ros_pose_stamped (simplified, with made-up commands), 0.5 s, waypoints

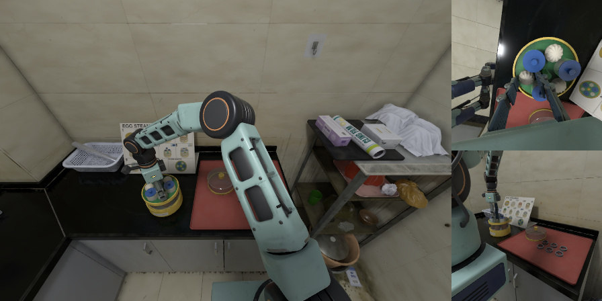R 437 407 151, 0 0 -100, 88 48 0, 45. Base. Camera 4 133 763, 75 -2 -66, -2 -100 0
pose: {position: {x: 0.4368, y: 0.4072, z: 0.1512}, orientation: {x: -0.509, y: -0.861, z: 0.002, w: 0.001}}
gripper: {position: 0.0453}
base: {forward: 0.0000, left: 0.0000, turn_left: 0.000}

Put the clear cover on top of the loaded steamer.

pose: {position: {x: 0.4499, y: 0.3851, z: 0.2055}, orientation: {x: -0.509, y: -0.861, z: 0.002, w: 0.001}}
base: {forward: -0.0001, left: -0.0002, turn_left: 0.000}
